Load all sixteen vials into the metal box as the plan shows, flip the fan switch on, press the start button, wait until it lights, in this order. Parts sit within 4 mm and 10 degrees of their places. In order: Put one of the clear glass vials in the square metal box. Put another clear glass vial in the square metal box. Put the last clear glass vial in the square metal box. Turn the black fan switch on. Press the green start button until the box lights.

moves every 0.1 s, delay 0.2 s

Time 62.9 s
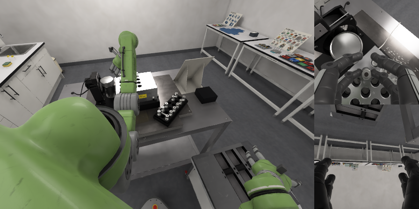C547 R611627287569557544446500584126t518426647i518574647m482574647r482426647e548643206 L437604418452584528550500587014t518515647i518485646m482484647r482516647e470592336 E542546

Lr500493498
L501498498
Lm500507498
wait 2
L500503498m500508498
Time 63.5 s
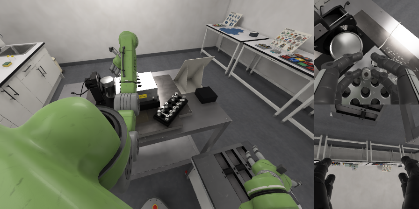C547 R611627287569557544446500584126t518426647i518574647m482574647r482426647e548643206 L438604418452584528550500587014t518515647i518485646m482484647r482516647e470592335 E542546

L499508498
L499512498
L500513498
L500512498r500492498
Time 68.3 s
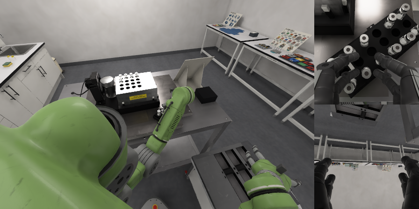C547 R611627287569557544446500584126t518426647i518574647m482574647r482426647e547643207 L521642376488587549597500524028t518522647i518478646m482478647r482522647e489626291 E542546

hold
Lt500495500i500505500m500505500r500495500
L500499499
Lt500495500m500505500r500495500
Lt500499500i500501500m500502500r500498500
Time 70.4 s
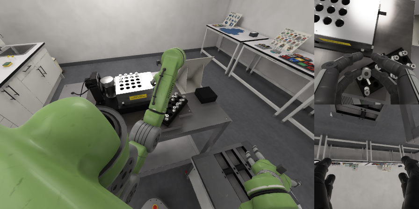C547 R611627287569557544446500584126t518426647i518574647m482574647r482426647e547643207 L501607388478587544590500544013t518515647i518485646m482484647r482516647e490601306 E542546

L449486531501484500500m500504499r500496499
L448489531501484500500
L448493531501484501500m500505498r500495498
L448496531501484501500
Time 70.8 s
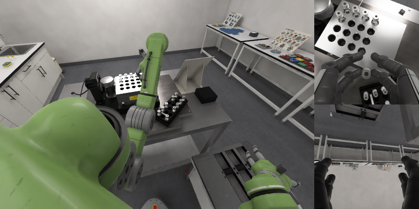C547 R611627287569557544446500584126t518426647i518574647m482574647r482426647e547643206 L480599401469587538577500564013t518515647i518485646m482484647r482516647e485593319 E542546

L452500529501485500500
L458504525502487500500r500495498
L468508519502490501500m500505498
L478511513502493501500
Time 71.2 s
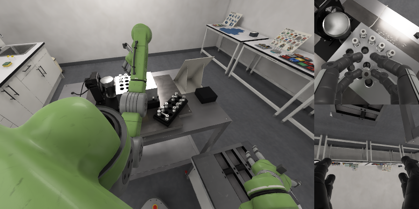C547 R611627287569557544446500584126t518426647i518574647m482574647r482426647e548643206 L458598414461587529560501580013t518515647i518485646m482484647r482516647e478586332 E542546

L487512507501496500500m500506498
L494512502501498500500r500494498
L498508500
hold
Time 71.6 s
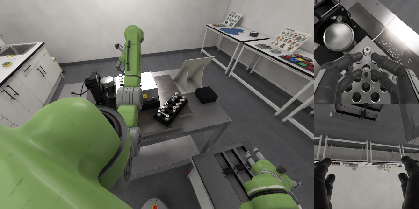C547 R611627286569557544446500584126t518426647i518574647m482574647r482426647e548643206 L447602420457587525551500586013t518515647i518485646m482484647r482516647e473586338 E542546

hold
hold
Lm500506498
Lm500507498r500493498
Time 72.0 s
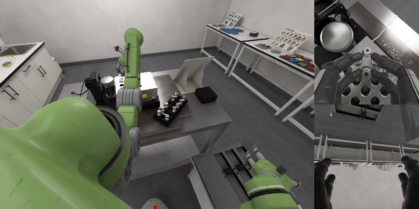C547 R611627287569557544446500584126t518426647i518574647m482574647r482426647e548643206 L446604421457587525550500587013t518515647i518485646m482484647r482516647e473588338 E542546

L501499497
hold
hold
hold
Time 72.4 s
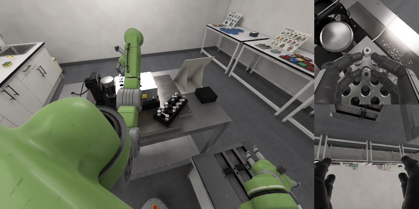C547 R611627287569557544446500584126t518426647i518574647m482574647r482426647e548643206 L446605421457587525550500587013t518515647i518485646m482484647r482516647e473588338 E542546

hold
Lm500507498r500493498
L500500498
L500503499
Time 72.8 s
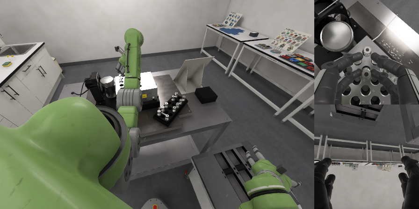C547 R611627287569557544446500584126t518426647i518574647m482574647r482426647e548643206 L446605421457587525550500586013t518515647i518485646m482484647r482516647e473588338 E542546

L499508499m500508498r500492498
L499511498
L499513498
L500511498r500492497
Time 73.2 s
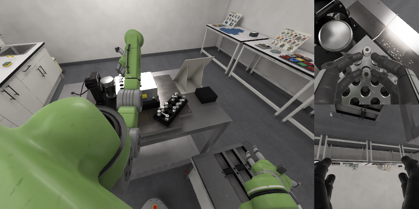C547 R611627287569557544446500584126t518426647i518574647m482574647r482426647e548643206 L446606421457587525550500586013t518515647i518485646m482484647r482516647e473590338 E542546

L500508498
L501503498m500508497
hold
hold
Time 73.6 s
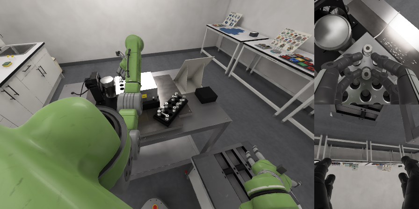C547 R611627287569557544446500584126t518426647i518574647m482574647r482426647e548643206 L446612421457587525550500586013t518515647i518485646m482484647r482515647e473593337 E542546

Lr500492497
hold
Lt500505500i500495500m500503497r500497497
L500498498t500507500i500493500m500500497r500501497
L500497498m500499497r500502497
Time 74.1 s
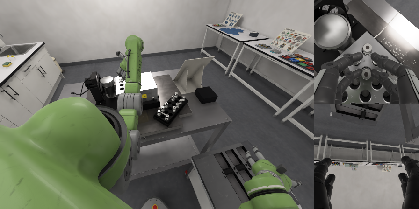C547 R611627287569557544446500584126t518426647i518574647m482574647r482426647e548643206 L446612421457587525550500586014t518515647i518485646m482484647r482515647e473593337 E542546

Lm500498498r500502498
L500495498m500497500r500503500
L500489498m500496501r500503501
L504481498m500496502r500504502
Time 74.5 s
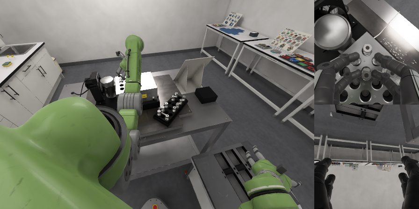C547 R611627287569557544446500584126t518426647i518574647m482574647r482426647e548643206 L446611421457587525550500586027t518522647i518479646m482483644r482518644e473593337 E542546

L511474496500503500500m500497502r500503502
L524472494500507500500
L541476492500511500500
L555486490500514500500
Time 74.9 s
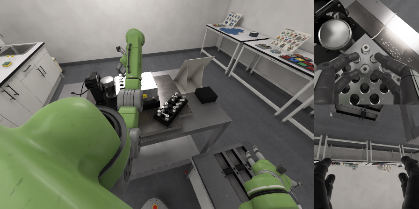C547 R611627287569557544446500584126t518426647i518574647m482574647r482426647e548643206 L449603420458587526553500585027t518522647i518478646m482478646r482522646e474589337 E542546

L562496489500516500500
L564504489500517500500
L563510490500517500500
L562515490500517500500
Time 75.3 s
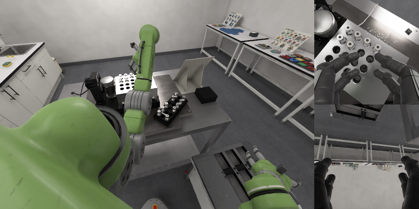C547 R611627287569557544447500584126t518426647i518574647m482574647r482426647e548643206 L473599418464586535569500572027t518522647i518478646m482478646r482522646e483587333 E542546

L560519489499516500500
L558524489499516499500
L557529490500516499500
L554534490500515499500
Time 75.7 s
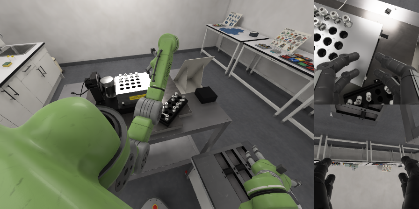C547 R611627287569557544446500584126t518426647i518574647m482574647r482426647e547643206 L499606414473586542585501553027t518522647i518478646m482478646r482522646e493593328 E542546

L549539491500513500500
L541544492500511500500
L530546494500508499500
L518543496501505499500
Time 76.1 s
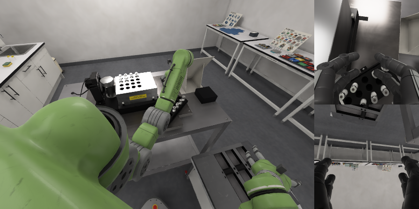C547 R611627287569557544446500584126t518426647i518574647m482574647r482426647e547643206 L521621411482587547594501535027t518522647i518478646m482478646r482522646e500603323 E542546

L507535498501503499500
L501526498
L499517499
L499510499
